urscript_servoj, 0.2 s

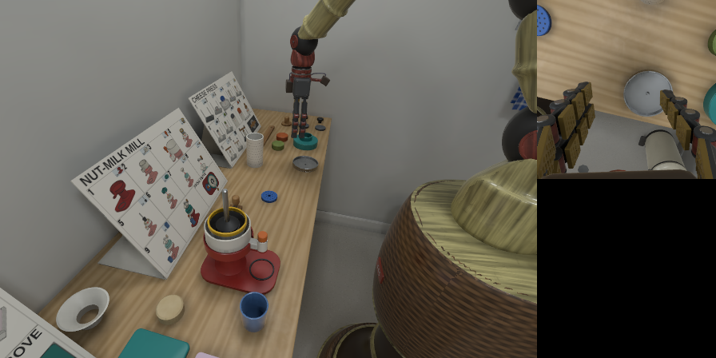R joints 46 25 25 84 0 47 -59, 465 -439 183, -1 2 -100, 22 -97 -2, 76. Torso joints 273. Base. Camera 412 451 574, 13 -81 -57, -98 -18 3
servoj([0.7949, 0.4300, 0.4409, 1.4642, 0.0075, 0.8224, -1.0249])
rq_move(109)
set_torso([0.273])
set_base([0.000, 0.000, 0.0000])

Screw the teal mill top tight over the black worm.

servoj([0.8589, 0.5178, 0.4252, 1.3780, -0.0038, 0.8269, -1.0923])
